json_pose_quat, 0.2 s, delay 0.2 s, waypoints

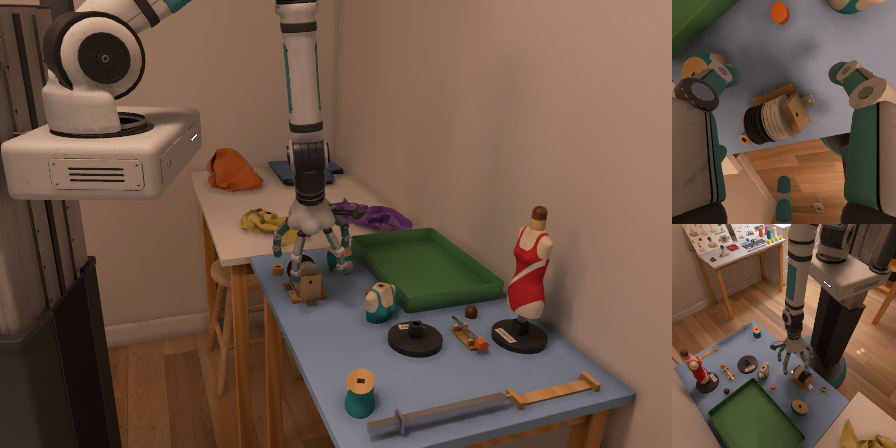R 381 268 120, 5 28 -96, -89 -43 -18, 142, tips 0 -77 147, 76 -25 147, 47 65 147, -47 64 147, -76 -25 147. Base. Camera 370 -829 615, 5 93 -36, 100 -4 2
{"arm": {"position": [0.381, 0.268, 0.120], "rotation": [0.136, -0.844, 0.517, 0.051], "gripper": 0.142, "thumb": [0.000, -0.077, 0.147], "index": [0.076, -0.025, 0.147], "middle": [0.047, 0.065, 0.147], "ring": [-0.047, 0.064, 0.147], "little": [-0.076, -0.025, 0.147]}, "base": [0.000, 0.000, 0.000]}

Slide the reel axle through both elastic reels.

{"arm": {"position": [0.409, 0.230, 0.123], "rotation": [0.093, -0.712, 0.696, 0.013], "gripper": 0.116, "thumb": [0.000, -0.069, 0.147], "index": [0.060, -0.020, 0.147], "middle": [0.037, 0.050, 0.147], "ring": [-0.037, 0.051, 0.147], "little": [-0.060, -0.020, 0.147]}, "base": [0.000, 0.001, 0.000]}
